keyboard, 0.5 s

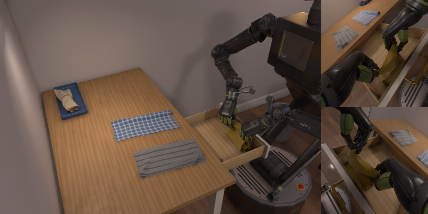R 339 921 1042, 21 97 -10, -62 5 -78, 0, tips 18 41 122, 21 57 125, 3 47 126, -13 47 122, -27 49 109. L 385 896 934, 6 97 24, 100 -5 -5, 0, tips 14 -40 123, 23 -54 127, 4 -46 123, -12 -47 121, -27 -49 109. Base. Camera 1672, -2 60 80, 100 4 0

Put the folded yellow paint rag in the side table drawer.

R> a25 f17 s11 L> a31 f22 s15
